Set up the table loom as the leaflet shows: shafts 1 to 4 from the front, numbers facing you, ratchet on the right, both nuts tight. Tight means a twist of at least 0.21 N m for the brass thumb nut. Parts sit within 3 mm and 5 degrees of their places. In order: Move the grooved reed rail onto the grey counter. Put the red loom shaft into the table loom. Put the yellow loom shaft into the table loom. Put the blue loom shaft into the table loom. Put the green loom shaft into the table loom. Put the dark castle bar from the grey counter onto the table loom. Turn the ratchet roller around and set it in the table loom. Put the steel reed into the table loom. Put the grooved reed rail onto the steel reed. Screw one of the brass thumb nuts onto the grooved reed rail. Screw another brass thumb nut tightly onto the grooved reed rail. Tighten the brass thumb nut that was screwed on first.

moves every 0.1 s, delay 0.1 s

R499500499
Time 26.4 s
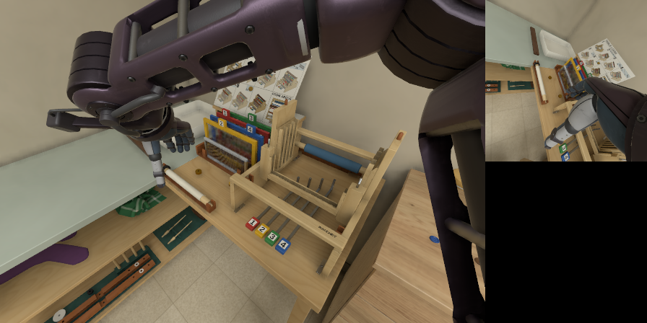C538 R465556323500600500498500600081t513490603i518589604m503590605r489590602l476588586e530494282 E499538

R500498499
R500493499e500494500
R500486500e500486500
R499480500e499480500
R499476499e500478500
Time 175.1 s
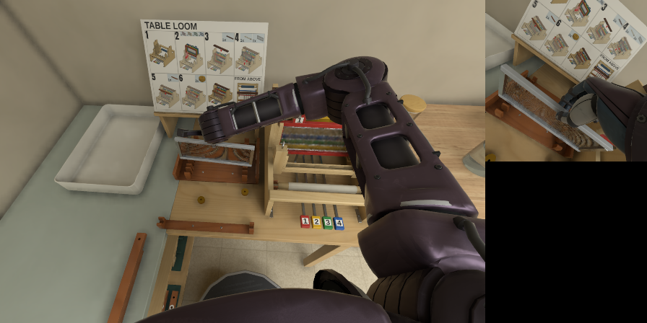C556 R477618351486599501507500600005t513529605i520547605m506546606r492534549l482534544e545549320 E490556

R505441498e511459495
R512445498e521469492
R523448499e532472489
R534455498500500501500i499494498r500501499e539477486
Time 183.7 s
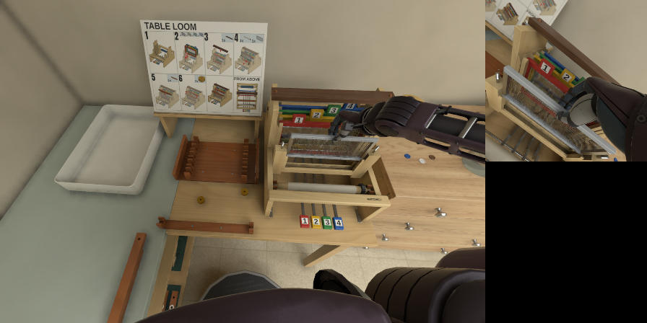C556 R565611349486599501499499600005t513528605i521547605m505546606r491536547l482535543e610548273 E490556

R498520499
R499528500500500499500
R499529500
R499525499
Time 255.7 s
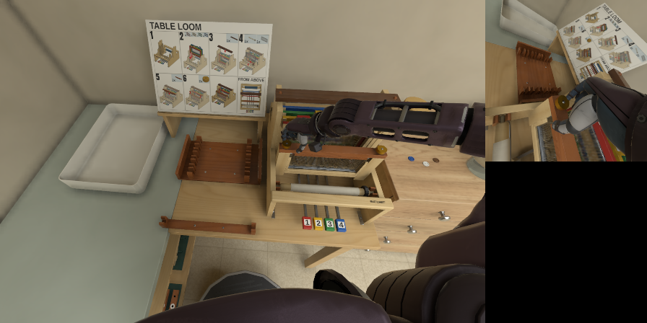C556 R536619347499600500434500575027t512514605i512570605m506536562r492534555l482533550e599548291 E490556

R506499496i501488499
R505500495
R505500494i502489499
R503500493i502491499
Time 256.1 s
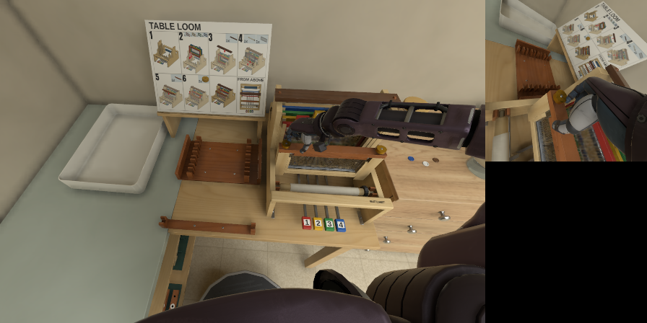C556 R539619347500600500434500576025t512514605i511566605m506536562r492534555l482533550e600548289 E490556

R501499492i502493499
R500499492i502496500
R499499492i501499500
R497500492i501502501
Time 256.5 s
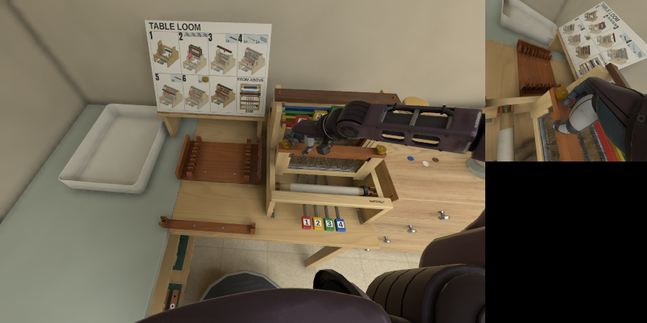C556 R540619345500600500434500576020t512514605i514557604m506536562r492534555l482533550e601548288 E490556

R496500494i500504501
R495500495i500505501
R494500495i500506501
R492500495i500507501
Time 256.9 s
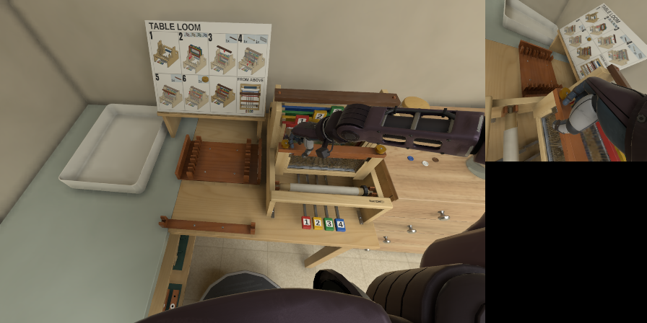C556 R539619343499600500434500576021t512514605i513558605m506536562r492534555l482533550e602549287 E490556

R491500497i500509501e498497504
R490500498i500510501
R490500500i500512501
R490500500i499513501
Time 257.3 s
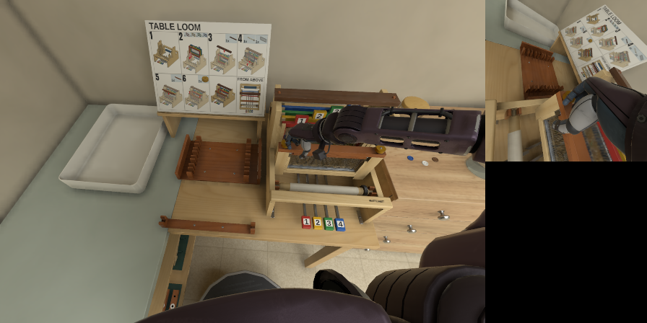C556 R537619342500600500435500576021t512514605i513558605m506536562r492534555l482533550e601548288 E490556

R491501501i499515501
R492501503i499515500
R492500505i498516500
R493500506i498515499
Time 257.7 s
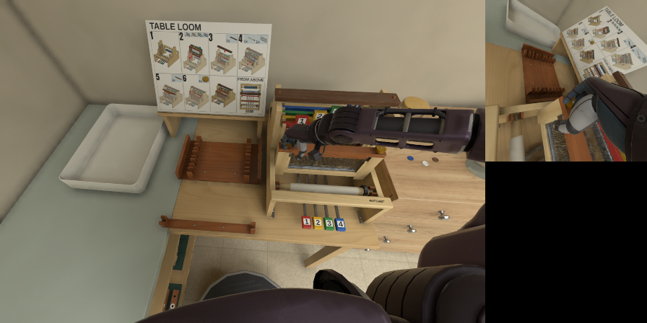C556 R534619342500600500434500575023t512514605i514563606m506536562r492534555l482533550e600548290 E490556

R493500506
R495500507
R497500505i499495500
R498499505i500490501
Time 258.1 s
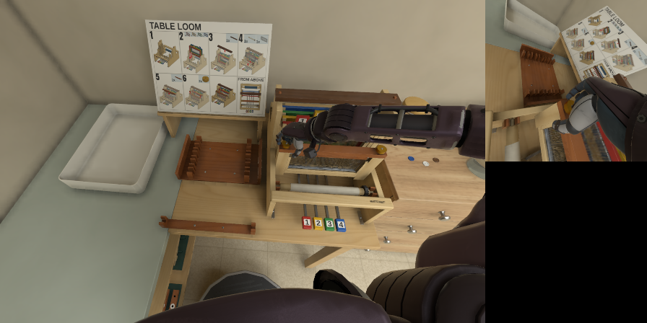C556 R532619343500600500434500575030t512514605i512576605m506536562r492534555l482533550e599548291 E490556

R499499505i501490501
R501499504i501494500
R503499504i500496500
R505499504i500496500
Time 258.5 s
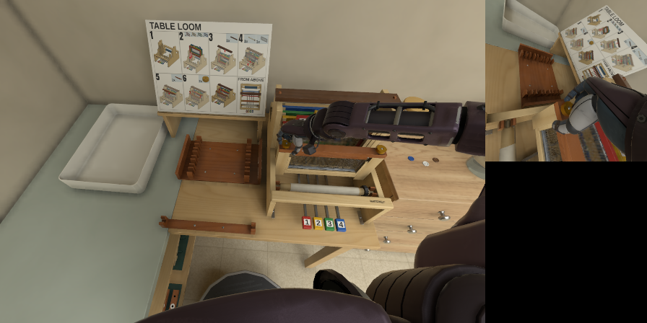C556 R533619346500600500434500575026t512514605i513567606m506536562r492534555l482533550e598548293 E490556

R505500503
R506500502i500495499
R506500501i499494499
R507500500i499493499
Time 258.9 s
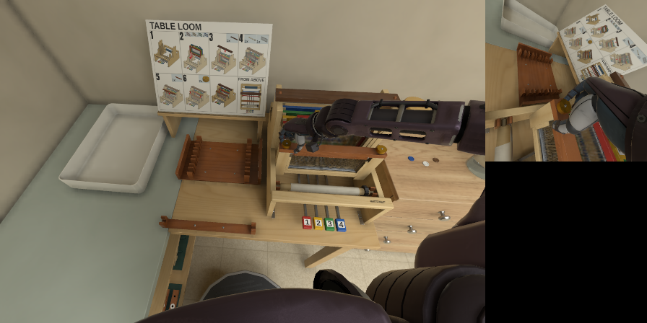C556 R534619347499600500434500575026t512514605i513568606m506536562r492534555l482533550e598548292 E490556

R508500500i499491499
R509500500i499490499
R509501498i499488499
R506500495i501488499
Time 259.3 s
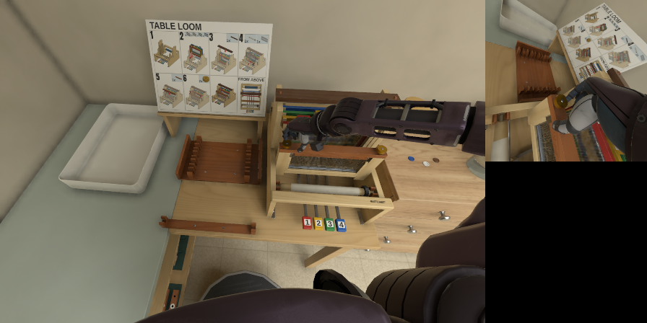C556 R537619348499600500434500575026t512514605i511568605m506536562r492534555l482533550e599547291 E490556

R505500494
R504499494i502490499
R502499494
hold
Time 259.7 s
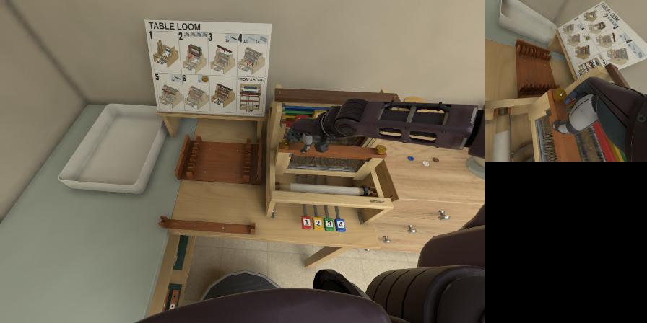C556 R540619347500600500435500576022t512514605i512561605m506536562r492534555l482533550e600548289 E490556

R499500497i501499500
Ri501502501
Ri500503501
R499500499i500505501
R501499500i500506501
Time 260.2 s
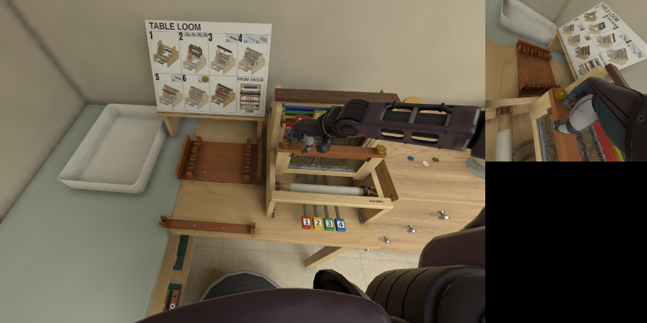C556 R540619346499600500434500575020t512514605i513557605m506536562r492534555l482533550e601548289 E490556

R504497502i500507501
R504492502i500507501
R501487501i499503500
R491490501500499500500
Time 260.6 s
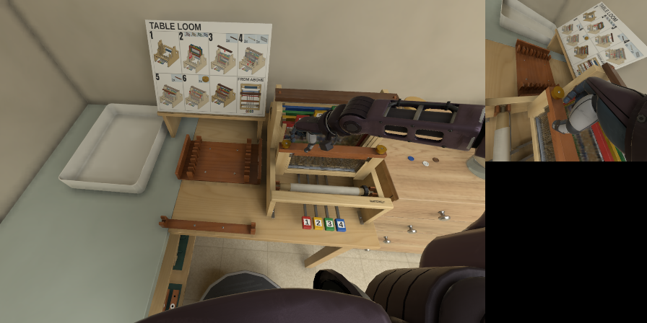C556 R542617347500600500434500575024t512514605i513565606m506536562r492534555l482533550e601547288 E490556

R480497503500497500500
R475501505500496499500i500499500e486497518
R476502506500496499500e487497517
R484501503e491498511
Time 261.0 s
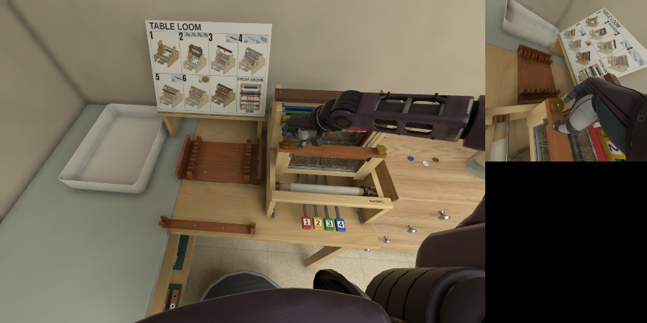C556 R536616348500600500432500573024t512514605i512565606m506536562r492534555l482533550e598546292 E490556

R493501500
hold
hold
R499499499
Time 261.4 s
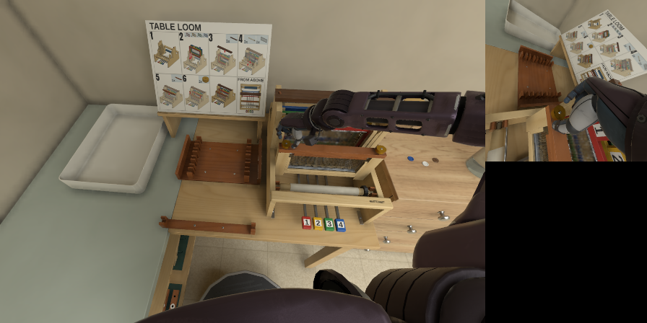C556 R532616349500600500430500572024t512514605i512564606m506536562r492534555l482533550e596546295 E490556

Ri500501500m500500501
Rt500496500i501506500m499500507
Rt500488501i503514501m499507524
Rt500480500i506520500m499529539
Rt500480498i504516499m500548535
Ri502510498m501541520
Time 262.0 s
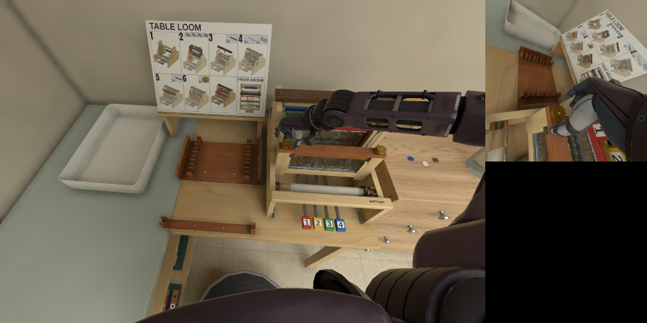C556 R532616349500600500430500572045t512503606i515578607m504542586r492534555l482533550e596546295 E490556

Ri503505498m501527503
Rm501513499
hold
Rm500504500
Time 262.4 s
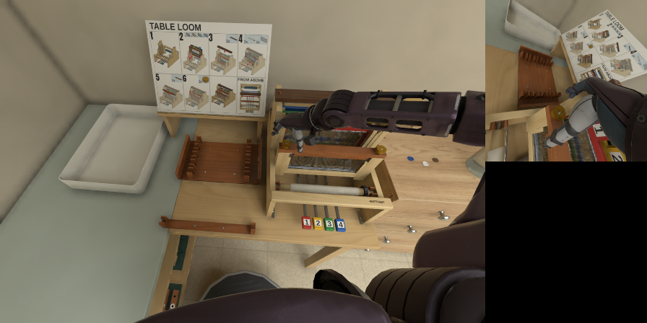C556 R532616349500600500430500572081t512490603i519587605m505584605r492534555l482533550e596546295 E490556

Ri500503499
hold
R499501499t500510501i500497500m500494500
R499503500i500496500
R499505500i500496500
R499506500t500506500i500500499m500495500
